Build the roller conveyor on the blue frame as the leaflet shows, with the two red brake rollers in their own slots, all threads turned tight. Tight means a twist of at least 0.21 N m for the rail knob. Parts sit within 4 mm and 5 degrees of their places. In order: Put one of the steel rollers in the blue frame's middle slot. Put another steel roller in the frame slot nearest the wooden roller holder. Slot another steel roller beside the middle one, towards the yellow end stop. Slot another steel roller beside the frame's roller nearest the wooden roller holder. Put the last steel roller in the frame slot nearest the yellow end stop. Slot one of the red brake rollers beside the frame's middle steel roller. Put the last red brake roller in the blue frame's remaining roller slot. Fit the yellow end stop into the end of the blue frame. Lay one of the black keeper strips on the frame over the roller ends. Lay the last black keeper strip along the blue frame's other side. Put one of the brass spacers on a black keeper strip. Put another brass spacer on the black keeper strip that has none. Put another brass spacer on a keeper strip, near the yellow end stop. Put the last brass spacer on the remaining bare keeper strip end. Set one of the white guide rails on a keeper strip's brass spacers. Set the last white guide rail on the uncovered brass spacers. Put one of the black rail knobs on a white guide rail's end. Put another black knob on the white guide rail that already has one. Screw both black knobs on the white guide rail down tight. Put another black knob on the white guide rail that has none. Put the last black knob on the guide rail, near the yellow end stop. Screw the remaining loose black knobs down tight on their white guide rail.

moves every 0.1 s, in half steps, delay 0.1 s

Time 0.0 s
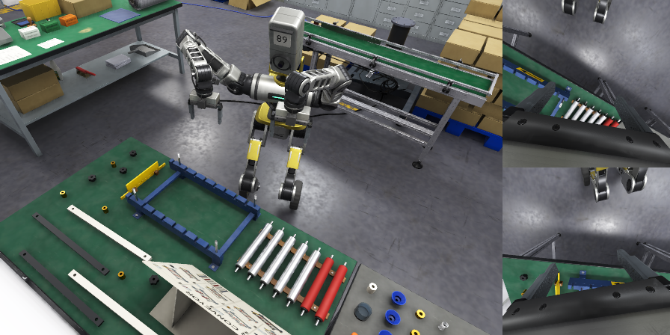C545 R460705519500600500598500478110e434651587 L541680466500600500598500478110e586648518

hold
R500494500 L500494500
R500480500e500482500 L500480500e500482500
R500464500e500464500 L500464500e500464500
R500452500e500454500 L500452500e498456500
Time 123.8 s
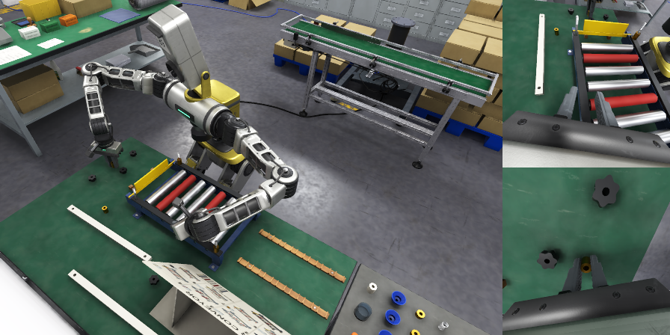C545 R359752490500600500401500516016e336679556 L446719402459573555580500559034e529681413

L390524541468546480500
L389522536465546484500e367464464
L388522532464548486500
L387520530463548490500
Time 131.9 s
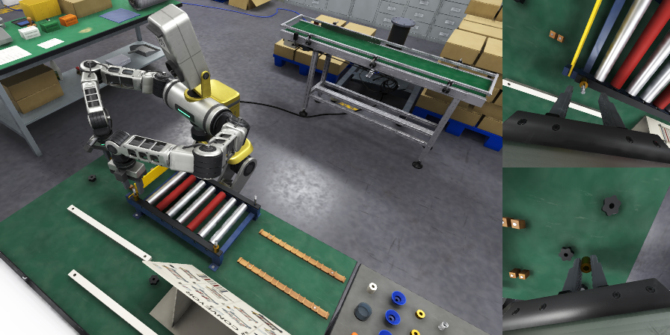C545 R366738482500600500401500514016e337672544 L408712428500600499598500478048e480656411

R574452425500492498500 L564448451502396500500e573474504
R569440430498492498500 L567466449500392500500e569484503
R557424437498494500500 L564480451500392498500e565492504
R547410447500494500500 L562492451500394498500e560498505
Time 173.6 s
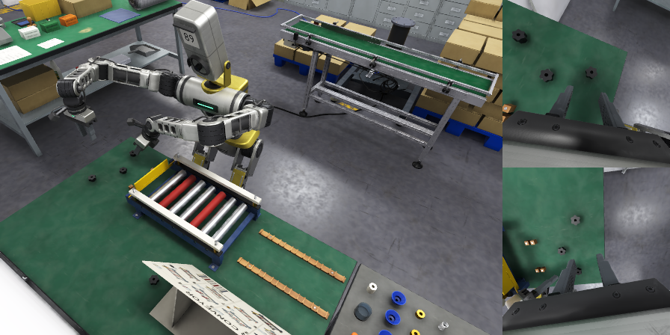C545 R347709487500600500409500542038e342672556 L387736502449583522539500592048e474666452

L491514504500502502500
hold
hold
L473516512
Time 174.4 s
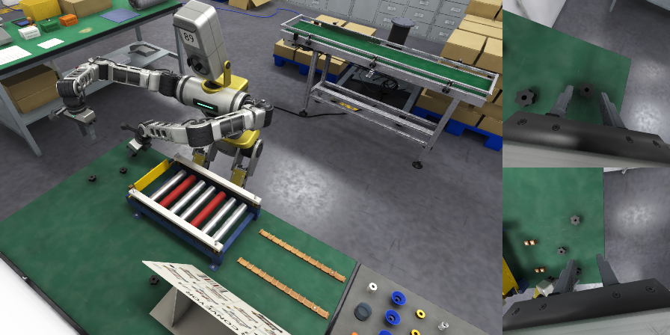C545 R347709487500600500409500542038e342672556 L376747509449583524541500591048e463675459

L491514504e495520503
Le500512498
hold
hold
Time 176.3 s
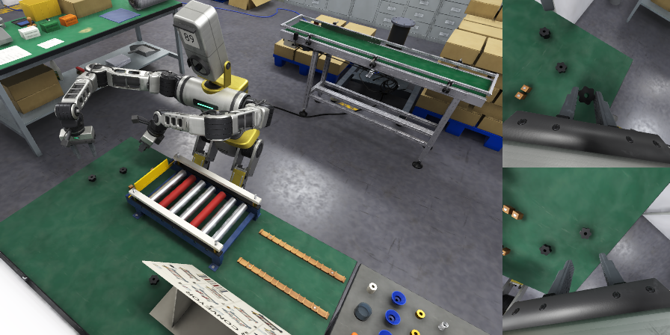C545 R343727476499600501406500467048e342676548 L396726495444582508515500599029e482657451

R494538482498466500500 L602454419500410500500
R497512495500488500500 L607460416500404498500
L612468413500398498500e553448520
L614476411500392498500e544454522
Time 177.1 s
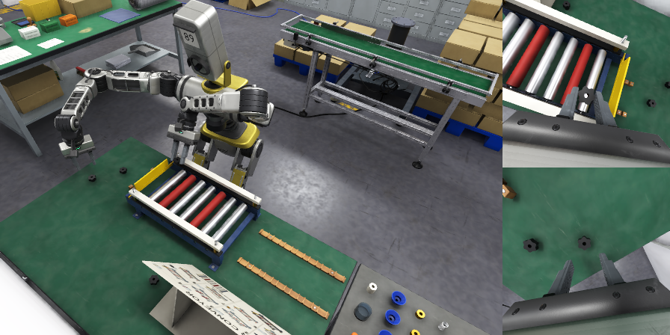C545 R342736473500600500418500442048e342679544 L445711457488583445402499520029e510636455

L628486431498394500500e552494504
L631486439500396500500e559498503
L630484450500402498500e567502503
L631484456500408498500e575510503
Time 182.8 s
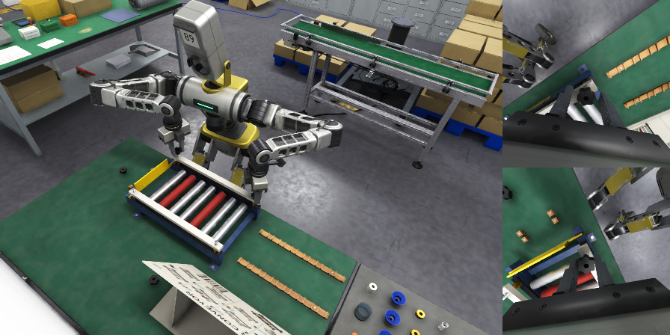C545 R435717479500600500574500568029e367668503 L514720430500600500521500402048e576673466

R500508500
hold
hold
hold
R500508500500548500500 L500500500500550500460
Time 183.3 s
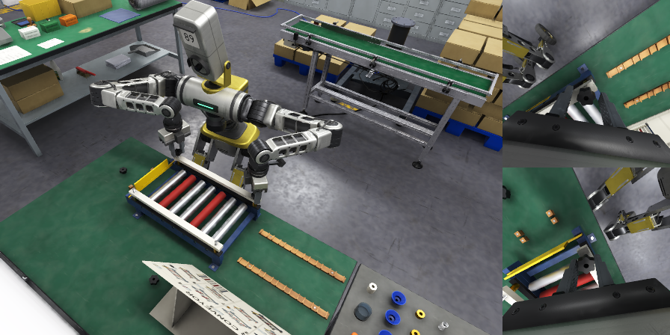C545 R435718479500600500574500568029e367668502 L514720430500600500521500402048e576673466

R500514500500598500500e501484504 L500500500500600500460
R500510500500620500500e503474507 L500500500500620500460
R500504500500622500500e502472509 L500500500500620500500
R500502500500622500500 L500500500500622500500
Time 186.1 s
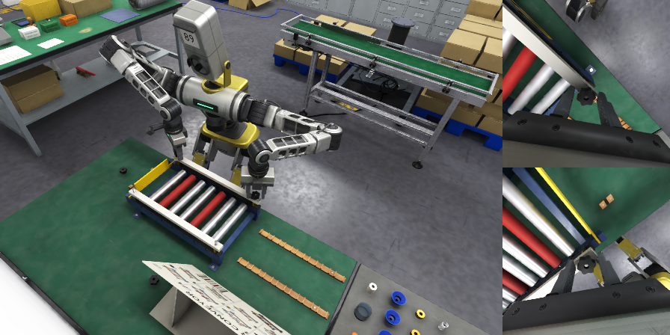C545 R435720479500600501431500572042e380635515 L514720430500600500598500522042e576675466

R500500500500378500500 L500502500502378500500
R500500500500378500500e477534485 L500500500500378500500
R500500500500378500500 L500500500500378500500
R500500500500380500500 L500500500500378500500e500492502
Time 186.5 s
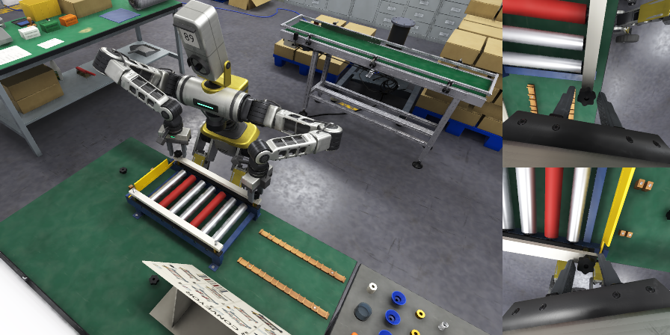C545 R435720479499600501400499491042e375643511 L514720430500600500543500590042e576676466

R500500500500380500500 L500500500500378500500
R500500500500378500500 L500498500500378500500
R500500500500378500500e486532489 L500500500500380500500
R500502500500378500500 L500502500500380500500
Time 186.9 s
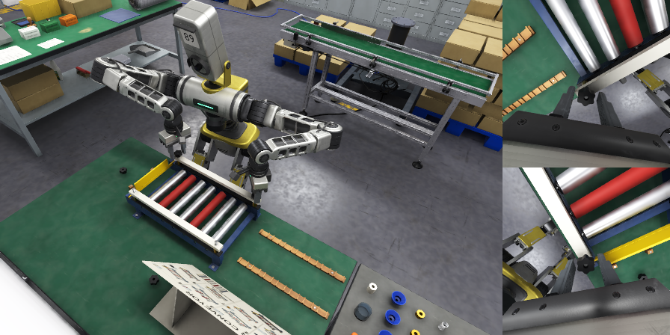C545 R435720479499600500436499423042e372649508 L514720430500600500467500594042e576675466

R500502500500378500500 L500500500500378500500
R500500500500380500500e490528490 L500500500500378500500e500494502
R500500500502380500500 L500500500500378500500
R500500500502378500500 L500500500500378500500
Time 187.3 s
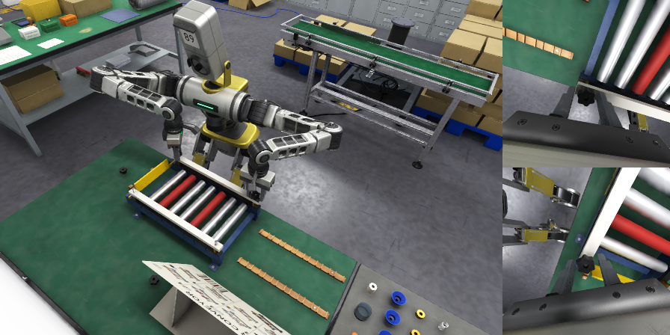C545 R435720479499600499531499405042e369657505 L514720430500600500403500522042e576674466

R500500498500378500500e494528492 L500500500502378500500
R500500500500378500500 L500500500500378500500
R500500502500378500500 L500500500500378498500e498492500
R500500500500380500500 L500500500500378500500
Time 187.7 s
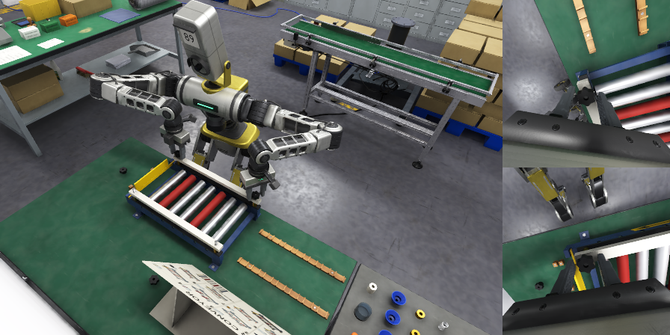C545 R435720479500600499594500465042e367664504 L514720430500600500422500437042e576674466

R500500500500380500500e497522493 L500498500500378500500
R502502500500378500500 L500500500502380500500
R500502500500386500500 L500500500502388500500
R500500500502428500500 L500502500500428500500
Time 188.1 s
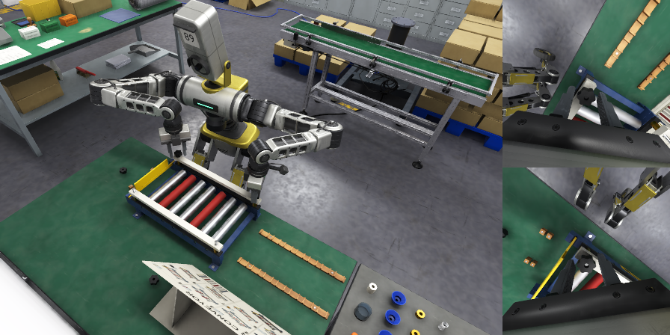C545 R435720479501600499586500551042e367669502 L514720430500600500499500400042e576674466

L500500500500472500500
R500500500500496500500
hold
hold
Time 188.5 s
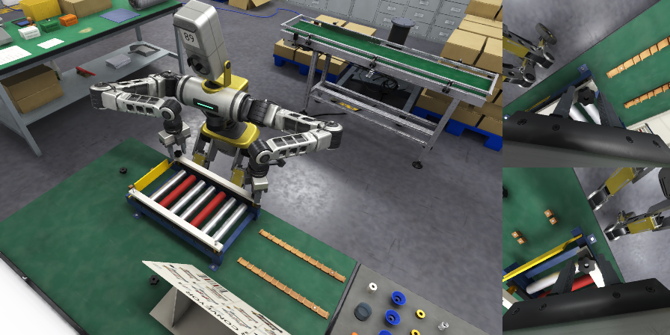C545 R435720479500600500573500568042e367670502 L514720430499600500521500402042e576674466

R502500500500550500460e501482504 L500500500500550500460
R500500500500600500460 L500500500500600500460
R500500500500620502460 L500500500500620500460e500498500
R498500500500622502500 L500502500498622500500
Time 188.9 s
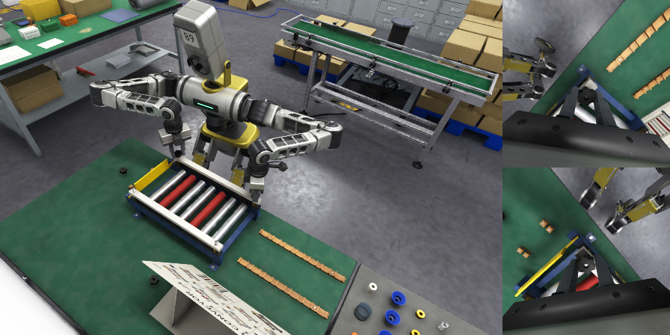C545 R436720479501600500592500538030e367667503 L514720430500600501486501401029e576674466

R498500500500622500500e504472509 L500502500498622500500
R498500500500622500500 L500502500500622500500
R498500500500622502500 L500502498500622500500e503498503
R498500500500622502500 L500502498500622502500
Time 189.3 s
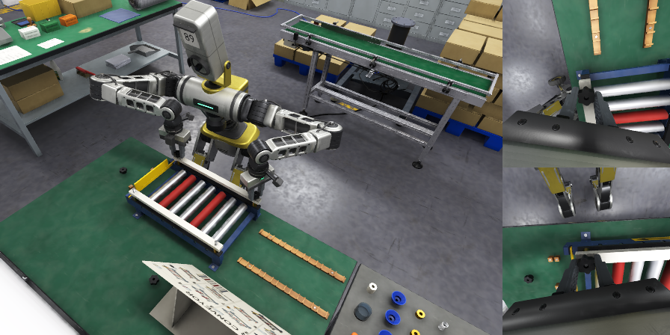C545 R435720479500600500582500442029e368660505 L514720430500600500409500459029e576674466

R500500500500622500500 L500502498500622502500
R500500500500622500500e510466510 L500502498500622500500
R498500500500622502500 L500502498500622502500
R498500500500622502500 L498502498500622502500
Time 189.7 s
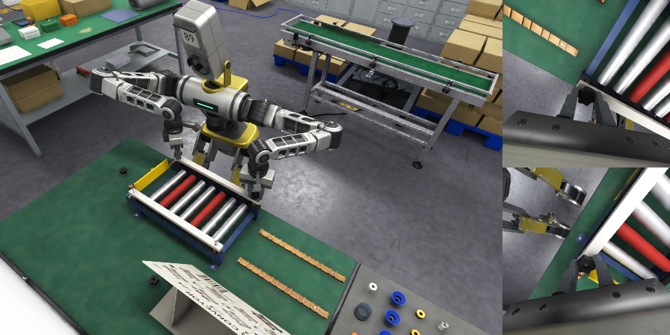C545 R435720479500600500517500401029e369656506 L514720430501600500407500536029e576675466

R500500500500622500500 L498502500500622500500e500500500
R500500500500622500500e515464514 L498502500500622502500
R500500500500620502500 L498502500500622502500
R500500500500620502500 L498502500500622500500
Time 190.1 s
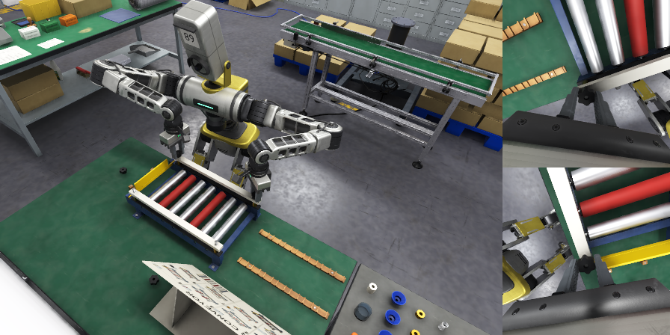C545 R435720479499600500433500426029e372649508 L514720430500600500470500595029e576675466

R500500500500622500500e519464515 L498502500500622500500e500498500
R498500500500622500500 L498500500500622502500
R498500500500622500500 L498500500500622500500
R500500500500622500500e529460519 L498500500500622500500
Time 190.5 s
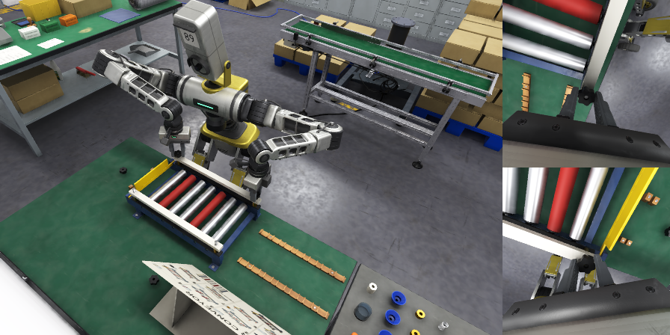C545 R436720479500600501400500505029e376641511 L514720430500600500556500583029e576675466

R500500500500622500500 L498500500500622500500
R500500500500622500500 L500500500500622500500
R498500500500620500500 L500500500500622500500e498498500
R498500500500604500512 L500500500500604500513
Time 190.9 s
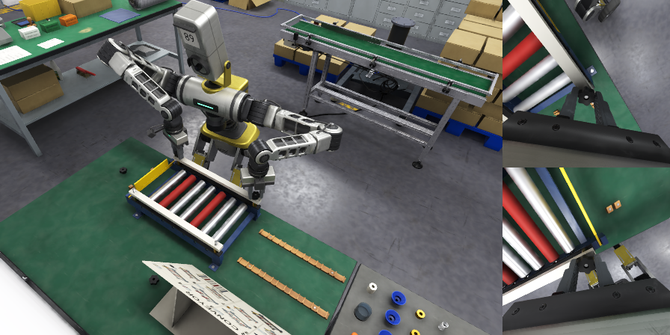C545 R436721479500600501442500582029e382633515 L514720430500600500600500508029e576676466

R498500500500522500500 L500500500500522500500
R498500500500432500500 L500502500502432500500
R500500500500388500500 L498500500500388500500
R500500500500378500500e470536479 L500500500500378500500e500494502
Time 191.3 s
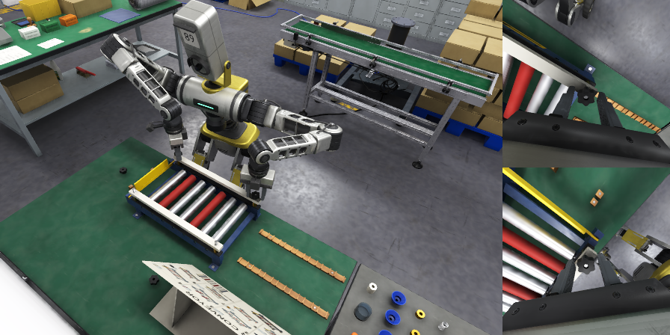C545 R435721479500600501449500586041e381634515 L514720430499600500600501500042e576676466

R500500500500378500500 L500500502500378500500
R500500500500378500500 L500500500500378500500
R500500500500378500500 L500500500502378500500
R500500498500380500500 L500500500500378500500
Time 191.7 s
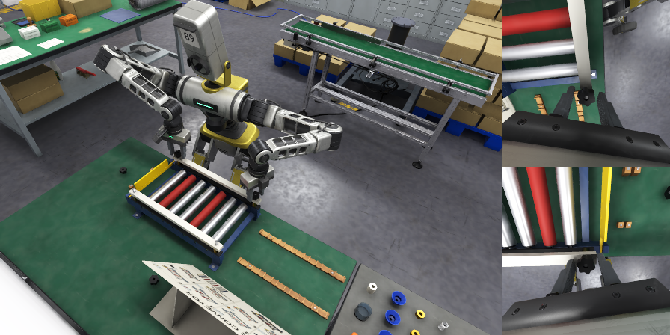C545 R435720479500600501401500513041e375642511 L514720430500600500562500578042e576676466

R500500498500380500500e483532486 L500500500500378500500e500494502
R500500500500378500500 L500500500500380500500
R500500500500378500500 L500500500500380500500
R500502500500378500500 L500500500502378500500
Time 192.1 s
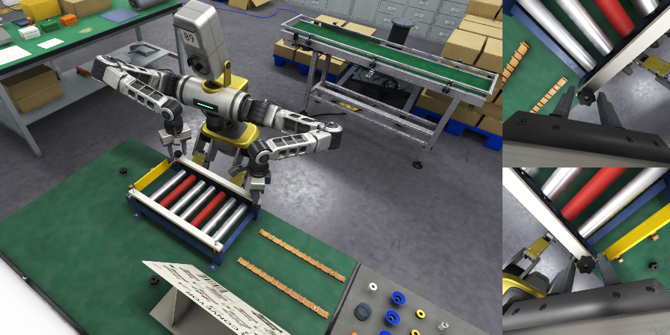C545 R435720479499600500428499431041e372650508 L514720430500600500478500598042e576675466

R500502500500378500500e488528491 L500500500500378500500e500496502
R500500500500380500500 L502500500500378500500
R500500500500380500500 L500500500500378500500
R500500500502378500500 L500500500502378500500
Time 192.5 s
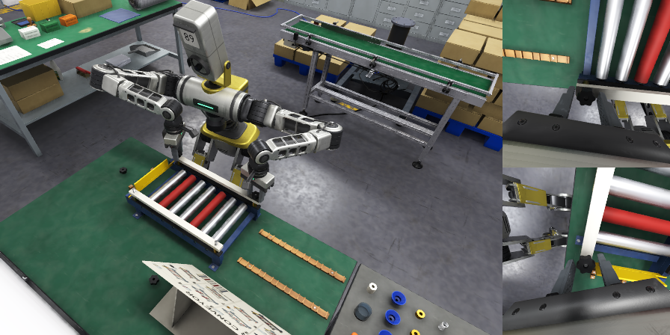C545 R435720479499600499509499400041e369657506 L514720430500600500410500543042e576675466

R500500500502378500500e494526492 L500500500500378500500e500494500
R500500500500378500500 L500500500500378498500
R500500500500378500500 L500500500500380500500
R500500500500380500500e495526493 L500500500500378500500
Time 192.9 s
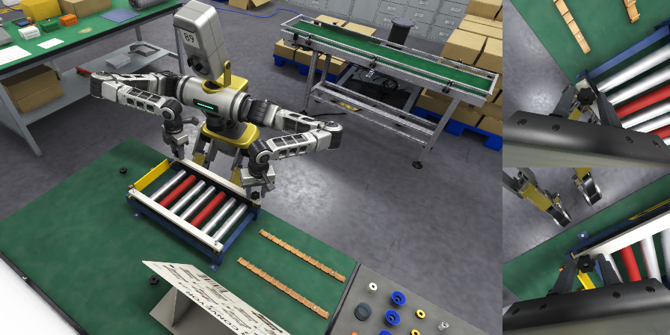C545 R435720479500600499584500445041e368663504 L514720430500600500410500456042e576674466

R500500500500380500500 L500500500500378500500
R500500500500378500500 L500500500502378500500e502494502
R500502500502378500500 L500502500502378500500
R502500500502386500500e499518494 L500500500500386500500
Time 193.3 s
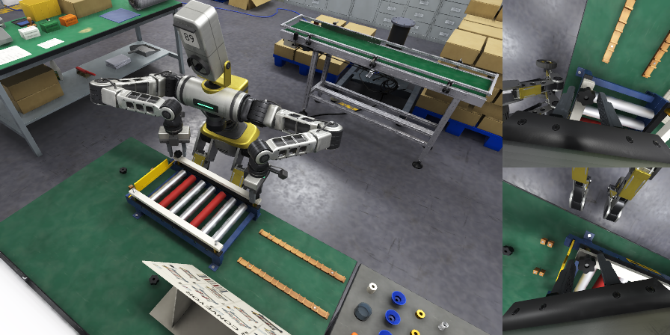C545 R435720479500600499595500531041e367669502 L514720430499600500478500402042e576674466

R502500500500428500500 L500500500500428498500
R500500500
R500500500500496500500
hold
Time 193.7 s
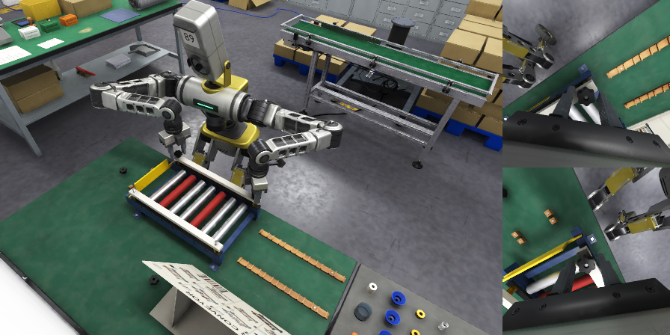C545 R435720479500600500573500568041e367670502 L514720430500600500521500402042e576674466

hold
R500502500500550500460 L500500500500550500460
R500502500500600500460 L500500500500600502460
R498500500500620500470e503472507 L500500500500620502470e501500504
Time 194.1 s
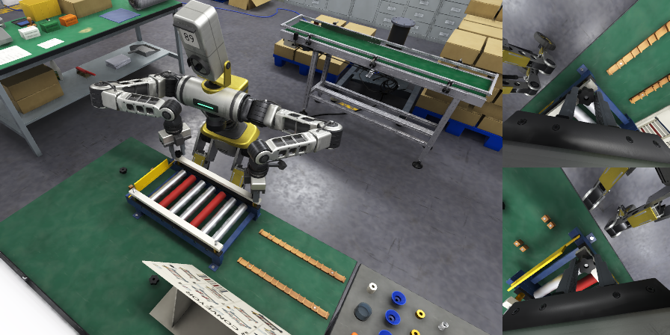C545 R436721479501600500592500538029e367668502 L514720430500600500485500401030e576674466

R498500500500622502500 L500500500500620500500
R498500500500622502500 L500500500500622500500
R498500500500622500500 L500500500500622500500
R500500500500622500500e506470508 L500500500498622502500
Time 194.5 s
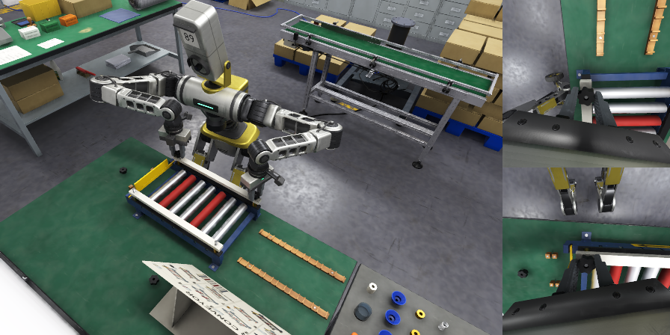C545 R435721479500600500588500452029e368663504 L514720430500600501414501449030e576674466

R500500500500622502500 L500500500500622502500
R500500500500622502500 L500500500500622500500
R500500500500622500500e510470510 L500500500500622502500e502498502
R500500500500622500500 L500500500500622502500
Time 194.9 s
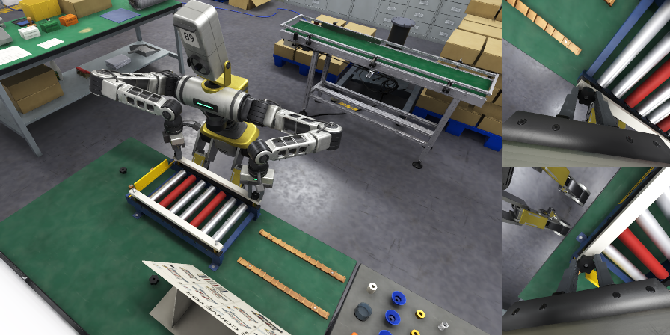C545 R435721479499600500517500401029e369656506 L514720430500600500407500536030e576675466

R500500500500622500500 L500500500500622502500
R500500500500622500500e512466511 L498500500500622502500
R500500500500622502500 L498500500500622502500
R500500500500620500500 L498500500500622502500
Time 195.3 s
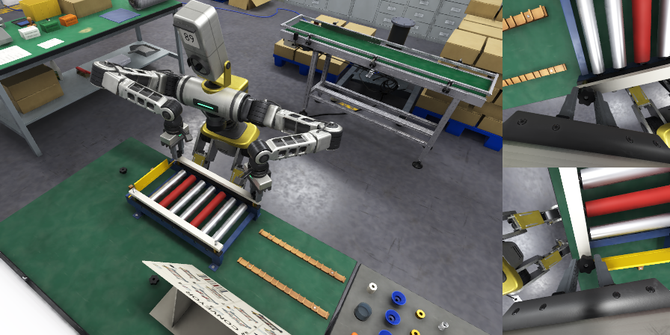C545 R435721479499600500433499426029e372649508 L514720430500600500470500595030e576675466

R500500500500620500500 L500500500500622500500
R500500500500622500500e521462515 L500500500500622500500e500498502
R500500500500622500500 L498500500500622500500
R498500498500622500500 L498500500500622500500
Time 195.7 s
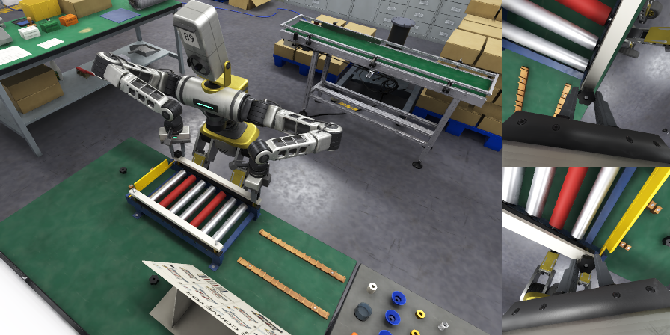C545 R436721479500600501400500505029e376642511 L514720430500600500556500583030e576675466

R498500498500622500500 L500500500500622500500
R498500500500622500500e531458519 L500500500500622500500
R498500500500622500500 L500500500500622500500
R498500500500622502500 L500500500500622500500
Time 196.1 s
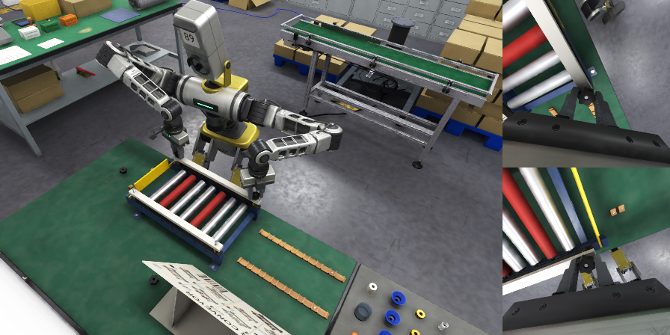C545 R436721479500600501433500575029e380636514 L514720430500600500598500519030e576676466

R498500500500604502513 L500500500500604500512e500494502
R498500500500522502500 L500500500500522500500
R498500500500432500500 L500500500500432500500
R500500500500386500500 L500502500502388500500
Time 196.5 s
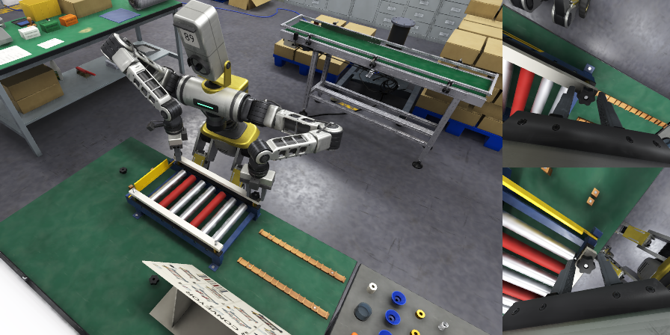C545 R435721479501600501459500591042e383632516 L514720430500600500599500489042e576675466

R500500500500378500500 L500500500502378500500
R500500500500378500500e473536482 L500500500500378500500
R500500500500380500500 L500500500500378500500
R500500500500378500500 L500500500500378500500
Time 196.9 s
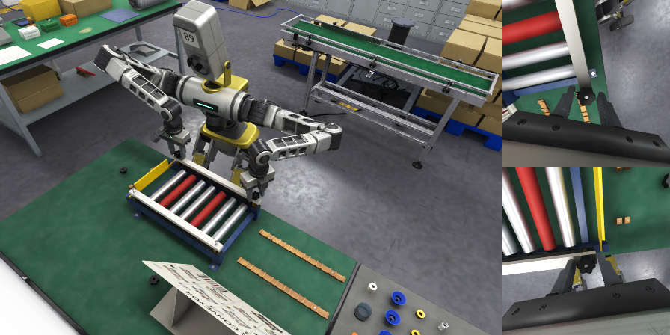C545 R435721479500600501406500535042e378639513 L514721430500600500578500562042e576676466

R500500500500378500500 L500500500500378500500e500492502
R500500500500380500500 L500500500500378500500
R500500500500380500500e487530487 L500498500500378500500
R500500500500378500500 L500502500502378500500
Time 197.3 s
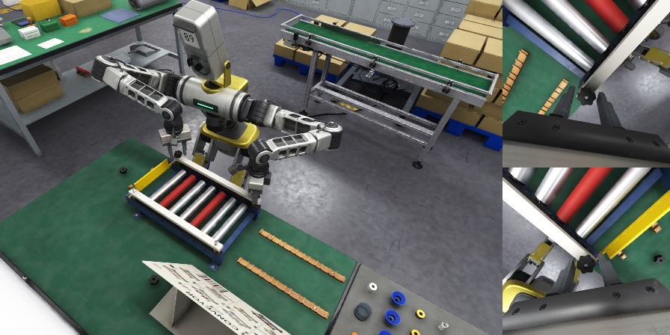C545 R435721479499600501414500449042e373647509 L514720430500600500500500600042e576675466

R500500500500378500500 L500500500500380500500
R500502500500378500500 L500500500500380500500
R500502498500378500500e490530490 L500500500500378500500
R500500500500378500500 L500500500500378500500
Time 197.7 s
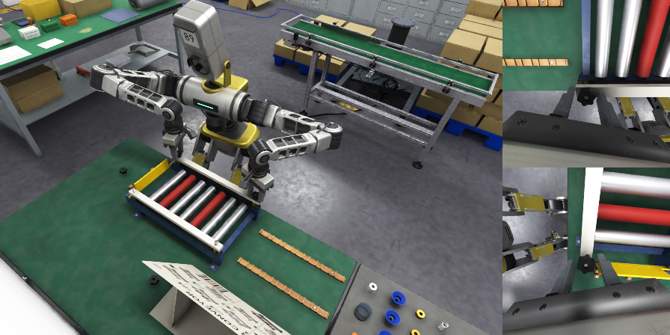C545 R435721479499600500498500400042e370656506 L514721430500600500415500553042e576675466

R500500500500380500500 L500500500500378500500e500492502
R500500500502380500500 L500500502502378500500
R500500500502378500500e495524493 L500500500500378500500
R500500500500378500500 L500500500500378498500
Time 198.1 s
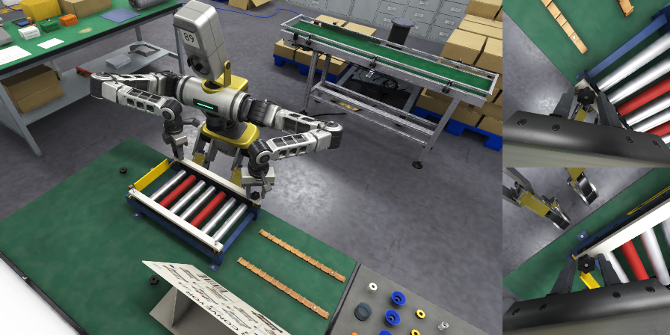C545 R435721479499600500569500428042e368661505 L514720430499600500403499478042e576674466

R500500500500378500500 L500500500500378498500
R500500500500378500500e495524493 L498500500500378500500e500494500
R500500500500378500500 L500500500500378500500
R500500500500380500500 L500500500500380500500
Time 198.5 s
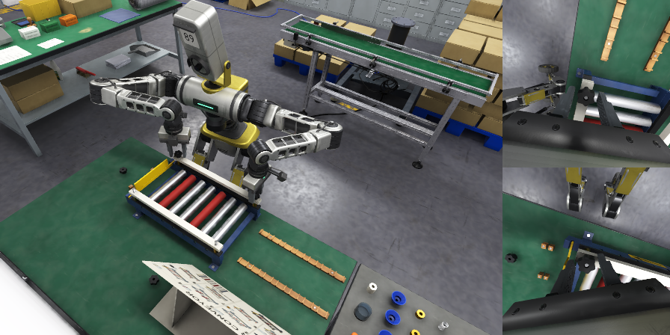C545 R435721479500600499598500520042e367667503 L514720430500600500467500405042e576674466

R500502500500388500500 L500500500502388500500
R502500500500428500500 L500500500500428500500
L500500500500472500500
R500500500500496500500
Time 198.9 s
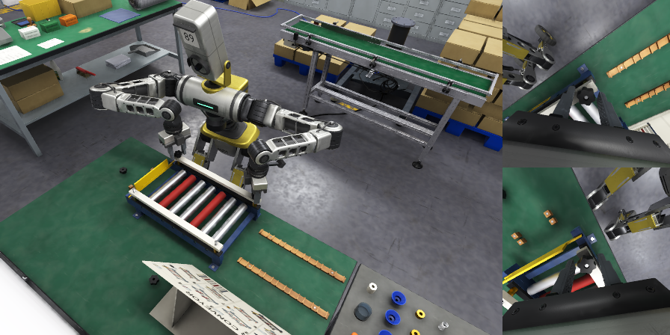C545 R435721479501600500574500568042e367671502 L514721430500600500521500402042e576674466

hold
hold
R500500500500550500460e503482503 L500500500500550500460e500496502
R500500500500600500460 L500500500500600500460
R498498498500620502471 L500500500500620500460
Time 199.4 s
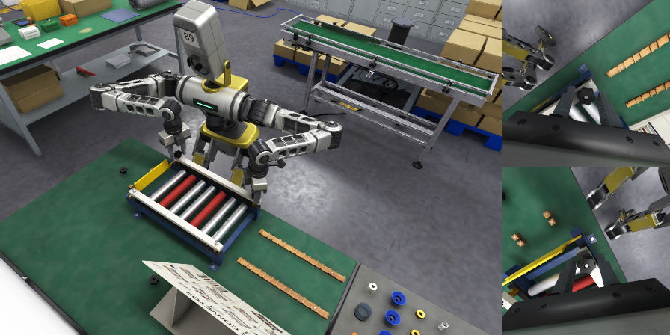C545 R436721479501600500588500548029e367668503 L514721430500600500497500400030e576674466

R498498498500622502500e503472507 L500500500500622500500
R498498498500622500500 L500500500500622502500
R498500500500622500500 L500500500500622502500e502500502
R498500500500622502500 L500500498500622500500
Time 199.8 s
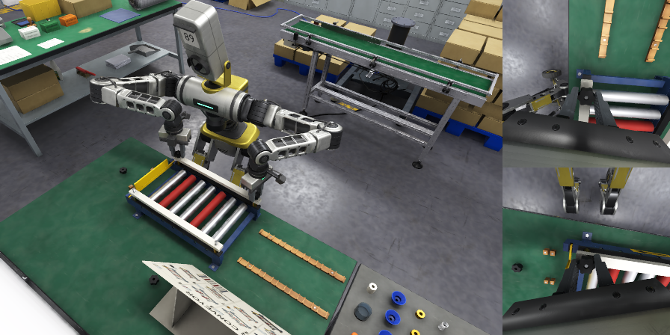C545 R436721479500600499593500462029e368663504 L514721430500600501420500440029e576675466

R498500500500622502500e508468508 L500500498498622500500
R498500500500622502500 L500500498498622502500
R498500500500622502500 L500500498500622502500e502498502
R498500500500622500500 L500500498500622502500
